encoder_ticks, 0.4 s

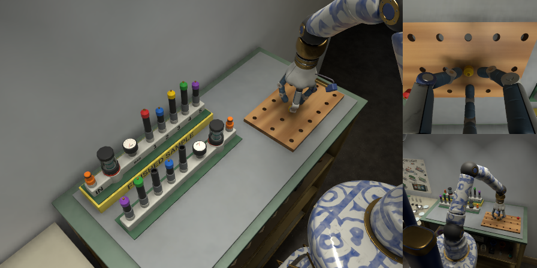R joints 1 31 -25 109 19 44 -101, 473 -150 59, 1 1 -100, 41 91 1, 32, tips 0 -24 146, 21 12 146, -21 12 147. Torso joints 525. Base. Camera 123 523 770, 48 -42 -77, -66 -75 -1
2054,2396,1767,3289,2262,2548,895,32,0,-24,146,21,12,146,-21,12,147,525,0,0,2048

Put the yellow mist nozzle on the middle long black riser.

2066,2424,1780,3295,2271,2513,885,33,0,-24,146,21,12,146,-21,12,146,525,0,0,2048
